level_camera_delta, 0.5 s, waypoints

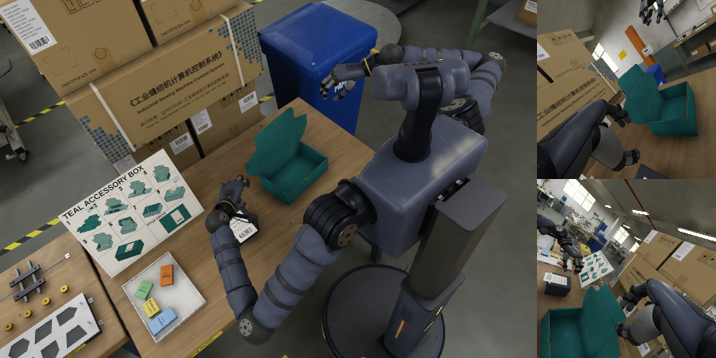R 87 866 986, -50 87 -2, -87 -50 -3, 25, tips 15 27 124, 24 67 125, 6 67 125, -10 40 66, -22 39 60. L -234 1051 746, 11 88 47, -14 48 -87, 47, tips 15 -16 125, 24 -78 125, 6 -79 126, -10 -40 66, -22 -39 59. Base. Camera 2047, -11 79 60, 99 14 0

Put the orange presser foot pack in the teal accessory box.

R500500500500500500501t500500501r500500500l500500500 L407533442485437487511t500506500i500495500m500495500r500500500l500500500
